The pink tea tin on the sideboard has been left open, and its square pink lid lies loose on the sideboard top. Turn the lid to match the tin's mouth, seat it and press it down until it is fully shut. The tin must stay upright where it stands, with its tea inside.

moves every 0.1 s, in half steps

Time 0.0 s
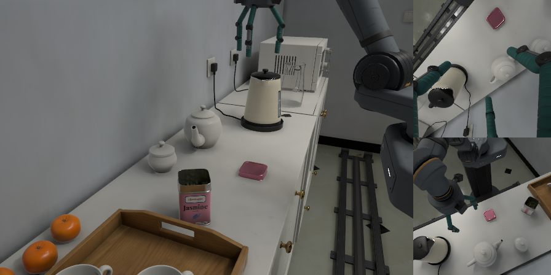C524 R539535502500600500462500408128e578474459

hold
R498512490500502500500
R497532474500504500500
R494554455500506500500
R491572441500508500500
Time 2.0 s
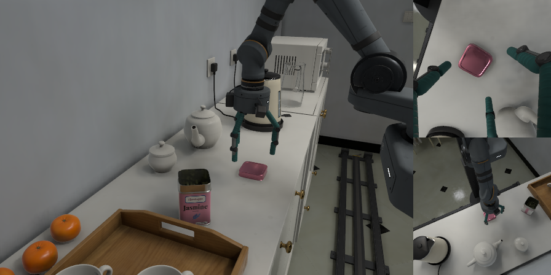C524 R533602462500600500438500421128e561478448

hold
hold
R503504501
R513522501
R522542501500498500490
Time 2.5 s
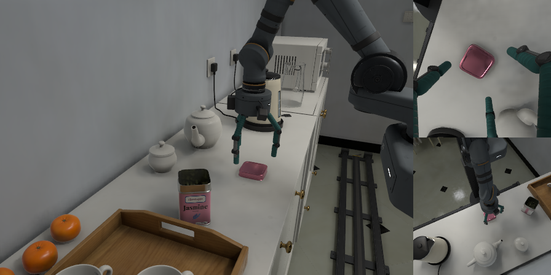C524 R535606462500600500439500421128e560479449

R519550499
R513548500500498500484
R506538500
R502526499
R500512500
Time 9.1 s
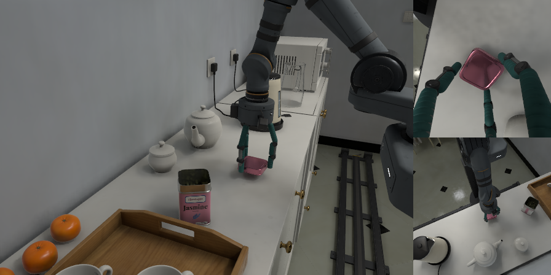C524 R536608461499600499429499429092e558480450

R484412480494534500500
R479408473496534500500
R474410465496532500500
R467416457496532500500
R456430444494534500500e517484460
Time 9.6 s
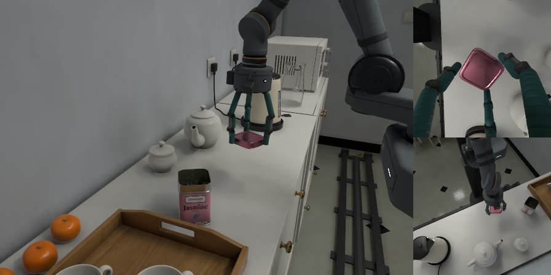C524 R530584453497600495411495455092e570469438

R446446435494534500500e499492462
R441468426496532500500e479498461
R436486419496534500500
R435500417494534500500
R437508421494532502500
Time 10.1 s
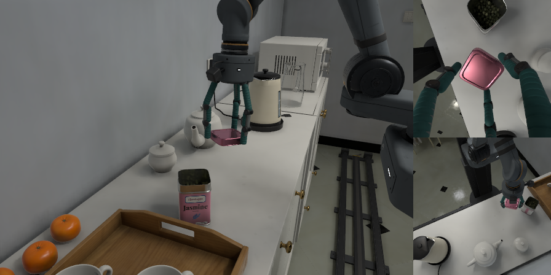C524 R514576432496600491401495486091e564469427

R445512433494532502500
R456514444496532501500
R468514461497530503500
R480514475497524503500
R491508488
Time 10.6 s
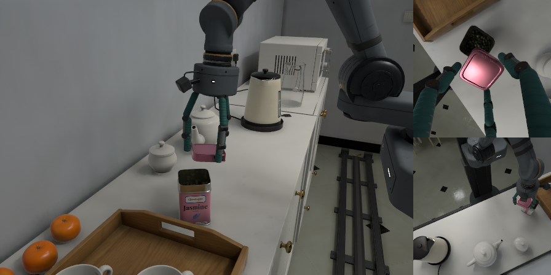C524 R503580418492599490401494515091e556471420

R497502499498504501500
hold
R500500500500500500500
R500500500
hold
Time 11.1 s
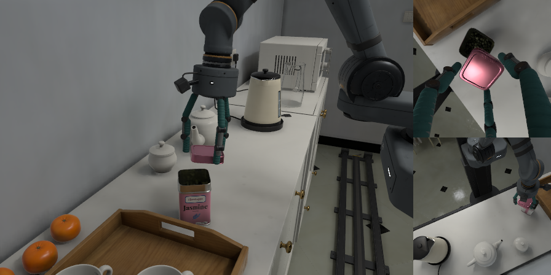C524 R503580418491599489402493516091e556471420

hold
R495506491500496500500
R487514481500494500500
R479520473
R477522472500498500500
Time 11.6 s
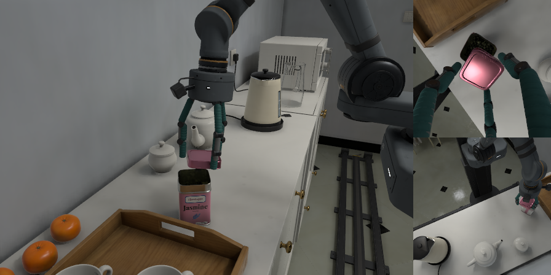C524 R500583415492599489401494514091e552472418

R478520474
R483516478
R492512484
R498508488
R500504489
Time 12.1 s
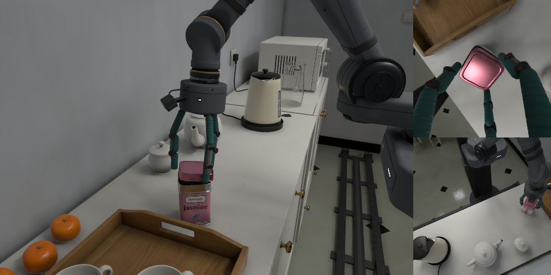C524 R496587409492599489401493513091e547475415

R500502489
R495500493
R492500496502500499500
R492504496507500495500
R496506495512500491500
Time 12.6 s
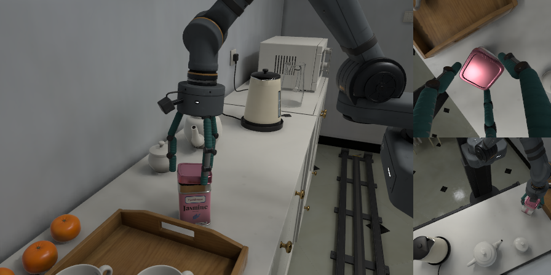C524 R496588408493599491401495513091e545476413

R497508497515500490500
R497508497514500491500
R497510499509500495500
R500512500
R501510502
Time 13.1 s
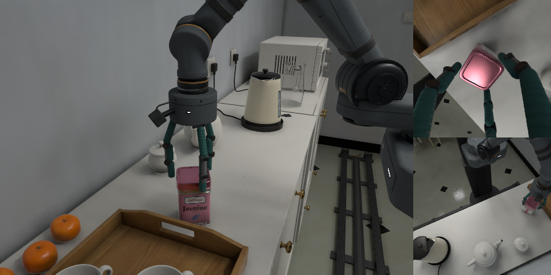C524 R495590407500600500401500513091e541478408

R500506500
R500504500
hold
hold
hold
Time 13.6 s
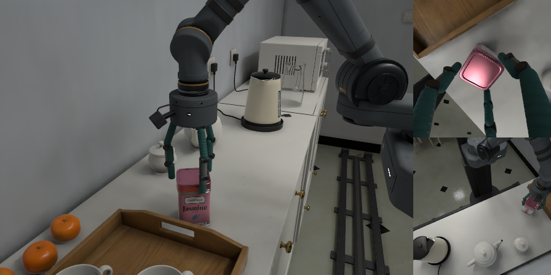C524 R495591407500600500401500513091e540478408

R500500500
R500500500500500500511
hold
hold
hold
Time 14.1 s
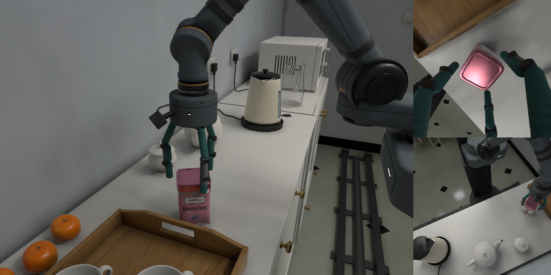C524 R495591407500600500401500513103e540478408

hold
hold
R500492500
R500480500
R499472498500500500470
R495474493
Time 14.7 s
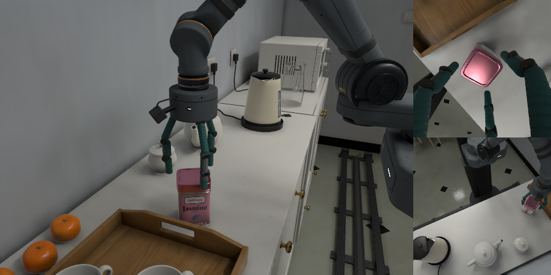C524 R495587407500600500401500513102e542477408

R495484493
R497494497
hold
hold
R500500500500500500480
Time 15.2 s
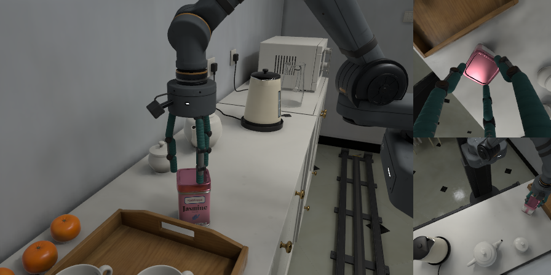C524 R494585406500600500401500513073e543477407

hold
hold
hold
hold
hold
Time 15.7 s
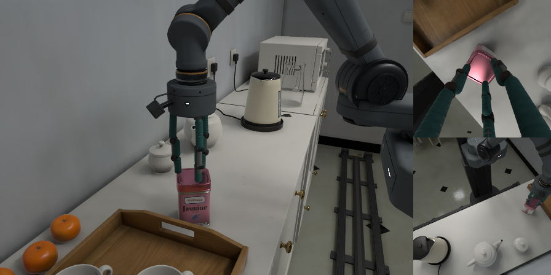C524 R494585406500600500401500513053e543477407

R500504500
R500510500
R500514500
R500516500
R500516500
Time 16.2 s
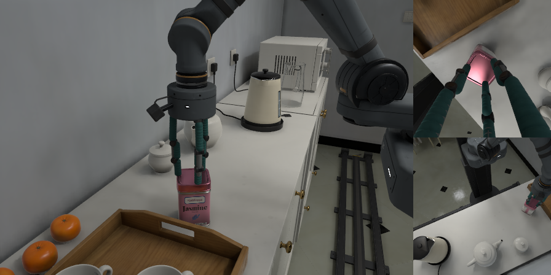C524 R494587406499600500401499513053e542477407

R500520500
R500522500
R500524500
hold
hold
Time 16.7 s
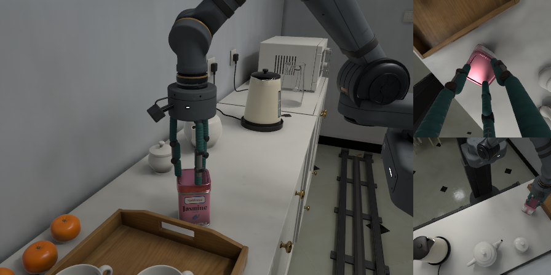C524 R494587406499600500401499513053e541478407

R500502500
R500476500499500498540
R500442500500500500540
R502416499500500500540
R502414499500500500540
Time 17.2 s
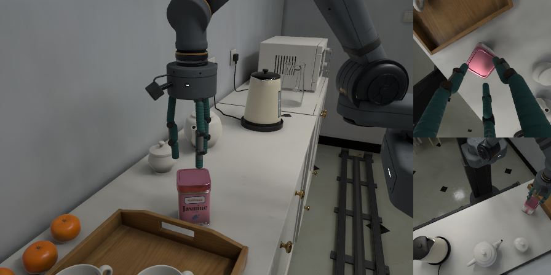C524 R494574406500600500401500513067e547474407

R498424501500500500540
R498442501499500498540
R500460500501500497540
R501480497502500499539
hold
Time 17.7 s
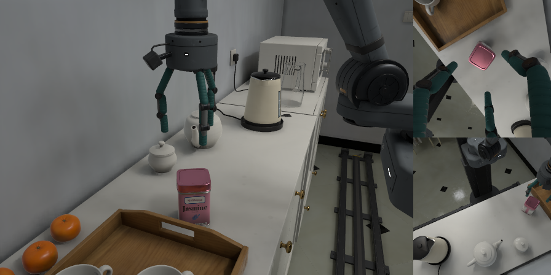C524 R494562406500600500401500513112e551471407

R500500500
hold
hold
hold
hold
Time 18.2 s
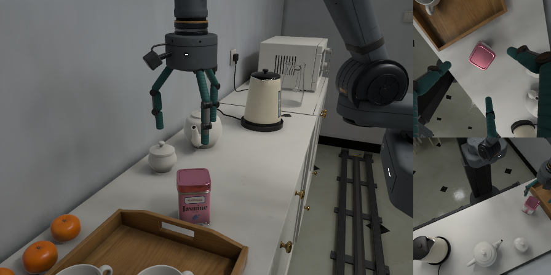C524 R494562406500600500401500513128e551471407

hold
hold
hold
hold
hold
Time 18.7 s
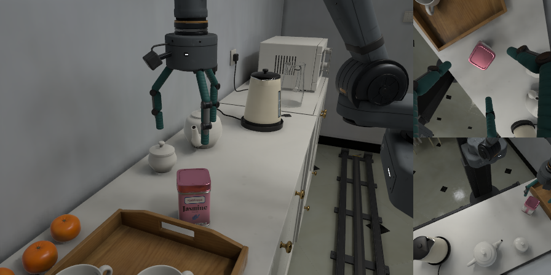C524 R494562406500600500401500513128e551471407

done
